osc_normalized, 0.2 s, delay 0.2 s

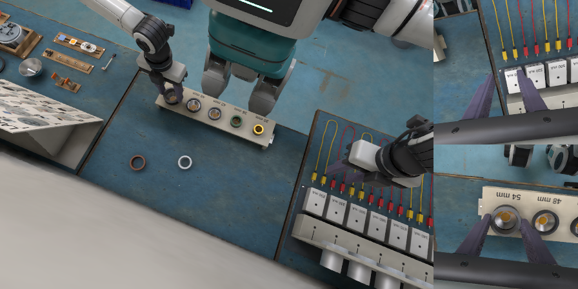R 318 -174 70, 0 0 -100, 0 100 0, 57. L 381 385 163, 0 0 -100, 1 100 0, 43. Base. Camera 600 97 720, -27 -8 -96, -41 91 4

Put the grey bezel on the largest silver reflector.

[0.000, 0.000, 0.004, 0.000, 0.000, 0.000, 0.26, 0.000, 0.000, 0.000, 0.000, 0.000, 0.000, 0.33, 0.000, 0.000, 0.000]
